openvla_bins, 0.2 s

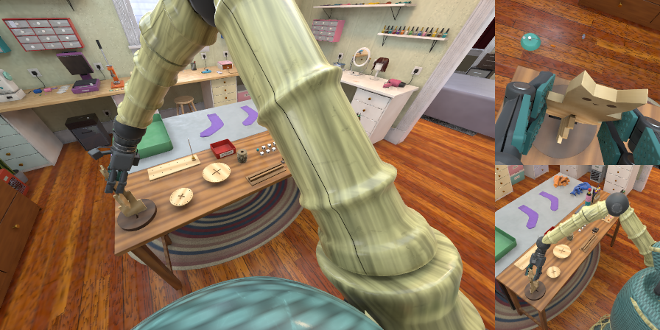R -478 64 608, -48 80 35, -50 -58 64, 55. Base. Camera 667, 0 -74 -67

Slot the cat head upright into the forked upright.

129 129 130 128 128 128 96 128 128 128
